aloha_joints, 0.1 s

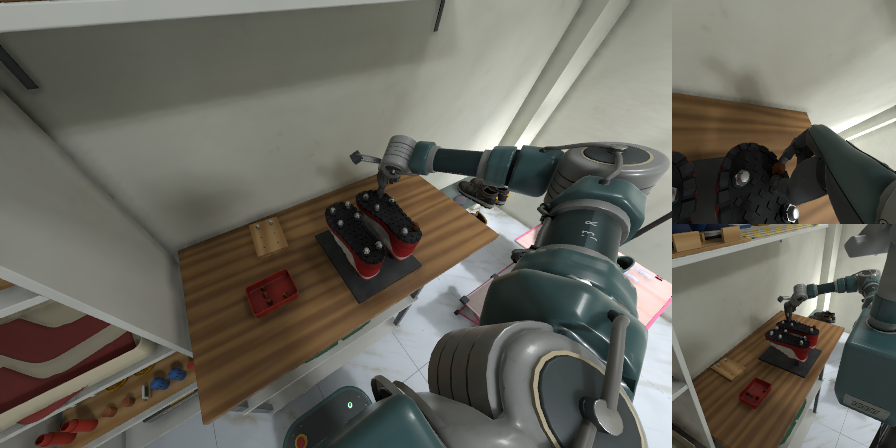R joints 104 78 -118 100 -126 60 -105, 536 -457 192, 0 1 -100, 78 -63 -1, 7, tips 17 31 125, 16 63 125, 7 44 63, -10 42 56, -22 42 51. Torso joints 722. Base. Head -30 49. Camera 119 -46 680, 57 -33 -76, -50 -87 0
[1.809, 1.354, -2.066, 1.741, -2.206, 1.051, -1.833, 0.08, 0.017, 0.031, 0.125, 0.016, 0.063, 0.125, 0.007, 0.044, 0.063, -0.010, 0.042, 0.056, -0.022, 0.042, 0.051, 0.722, 0.000, 0.000, 0.000, -0.525, 0.855]

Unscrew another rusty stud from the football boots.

[1.790, 1.206, -2.068, 1.684, -2.191, 1.367, -1.350, 0.14, 0.016, 0.026, 0.125, 0.015, 0.067, 0.125, 0.007, 0.043, 0.069, -0.010, 0.041, 0.060, -0.022, 0.041, 0.052, 0.722, 0.000, 0.000, 0.000, -0.525, 0.855]
